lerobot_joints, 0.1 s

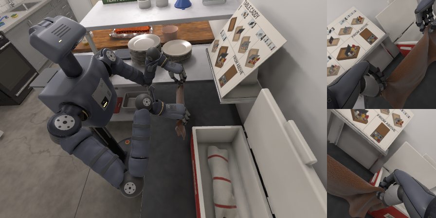R joints 59 28 -54 128 24 -101 59, 514 -64 242, 29 4 -95, 95 12 30, 2, tips 16 39 123, 21 56 126, 4 56 125, -12 49 122, -27 51 109. L joints 29 22 -5 136 30 -103 14, 493 192 242, 29 -8 -95, -92 26 -30, 1, tips 18 -40 123, 22 -58 126, 4 -56 125, -13 -50 122, -28 -52 109. Torso joints 761. Base. Camera 521 -480 848, -14 61 -78, 99 10 -9
{"right_j1.pos": 59.2, "right_j2.pos": 28.3, "right_j3.pos": -54.0, "right_j4.pos": 128.3, "right_j5.pos": 24.3, "right_j6.pos": -101.0, "right_j7.pos": 59.5, "right_grip.pos": 2, "right_thumb_x.pos": 16.1, "right_thumb_y.pos": 38.9, "right_thumb_z.pos": 123.5, "right_index_x.pos": 20.6, "right_index_y.pos": 56.1, "right_index_z.pos": 126.4, "right_middle_x.pos": 3.6, "right_middle_y.pos": 56.2, "right_middle_z.pos": 125.5, "right_ring_x.pos": -12.3, "right_ring_y.pos": 48.7, "right_ring_z.pos": 121.6, "right_little_x.pos": -27.0, "right_little_y.pos": 51.3, "right_little_z.pos": 109.2, "left_j1.pos": 29.2, "left_j2.pos": 21.6, "left_j3.pos": -5.5, "left_j4.pos": 136.2, "left_j5.pos": 30.2, "left_j6.pos": -103.3, "left_j7.pos": 14.0, "left_grip.pos": 1, "left_thumb_x.pos": 18.1, "left_thumb_y.pos": -40.5, "left_thumb_z.pos": 122.7, "left_index_x.pos": 22.3, "left_index_y.pos": -57.7, "left_index_z.pos": 126.3, "left_middle_x.pos": 4.3, "left_middle_y.pos": -56.1, "left_middle_z.pos": 124.9, "left_ring_x.pos": -12.6, "left_ring_y.pos": -50.5, "left_ring_z.pos": 122.0, "left_little_x.pos": -27.8, "left_little_y.pos": -52.5, "left_little_z.pos": 109.2, "t1.pos": 760.8, "forward.pos": 0.0, "left.pos": 0.0, "turn_left.pos": 0.0}

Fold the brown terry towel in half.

{"right_j1.pos": 59.5, "right_j2.pos": 34.0, "right_j3.pos": -49.5, "right_j4.pos": 130.1, "right_j5.pos": 26.8, "right_j6.pos": -99.6, "right_j7.pos": 57.3, "right_grip.pos": 0, "right_thumb_x.pos": 17.7, "right_thumb_y.pos": 57.6, "right_thumb_z.pos": 116.1, "right_index_x.pos": 20.2, "right_index_y.pos": 41.9, "right_index_z.pos": 121.1, "right_middle_x.pos": 4.4, "right_middle_y.pos": 50.5, "right_middle_z.pos": 122.7, "right_ring_x.pos": -12.0, "right_ring_y.pos": 49.2, "right_ring_z.pos": 121.2, "right_little_x.pos": -27.1, "right_little_y.pos": 51.6, "right_little_z.pos": 109.2, "left_j1.pos": 34.9, "left_j2.pos": 17.6, "left_j3.pos": -12.4, "left_j4.pos": 135.5, "left_j5.pos": 25.1, "left_j6.pos": -104.8, "left_j7.pos": 17.7, "left_grip.pos": 0, "left_thumb_x.pos": 17.5, "left_thumb_y.pos": -56.3, "left_thumb_z.pos": 116.2, "left_index_x.pos": 20.5, "left_index_y.pos": -43.3, "left_index_z.pos": 120.7, "left_middle_x.pos": 4.3, "left_middle_y.pos": -51.1, "left_middle_z.pos": 122.7, "left_ring_x.pos": -12.6, "left_ring_y.pos": -50.8, "left_ring_z.pos": 122.1, "left_little_x.pos": -27.7, "left_little_y.pos": -52.6, "left_little_z.pos": 109.2, "t1.pos": 760.9, "forward.pos": 0.0, "left.pos": 0.0, "turn_left.pos": 0.0}
